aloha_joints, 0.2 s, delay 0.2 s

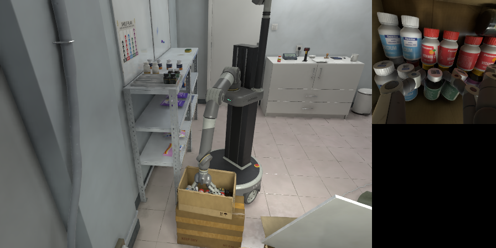R joints -28 90 -1 73 12 8 -120, 579 276 449, 15 9 -98, -67 74 -3, 39, tips 0 -32 176, 30 122 160, 0 30 178, -30 124 157. Torso joints 739. Base. Camera 1325 1140 1577, -53 -72 -46, -80 60 -3
[-0.494, 1.568, -0.017, 1.278, 0.204, 0.141, -2.087, 0.25, 0.000, -0.032, 0.176, 0.030, 0.122, 0.160, 0.000, 0.030, 0.178, -0.030, 0.124, 0.157, 0.739, 0.000, 0.000, 0.000]

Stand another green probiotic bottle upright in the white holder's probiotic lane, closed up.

[-0.505, 1.577, -0.027, 1.268, 0.206, 0.142, -2.082, 0.20, 0.000, -0.025, 0.176, 0.030, 0.126, 0.156, 0.000, 0.029, 0.179, -0.030, 0.124, 0.157, 0.738, 0.000, 0.000, 0.000]
